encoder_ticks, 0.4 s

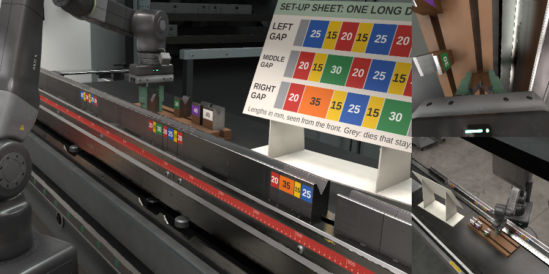R joints -2 26 78 0 75 118, 545 -47 49, 0 0 -100, -90 44 0, 36. Torso joints 349. Base. Camera -598 -863 339, 84 47 -25, 50 -87 3
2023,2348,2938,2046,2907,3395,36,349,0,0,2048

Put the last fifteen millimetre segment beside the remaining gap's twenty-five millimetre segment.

2023,2322,2873,2046,2997,3394,0,349,0,0,2048
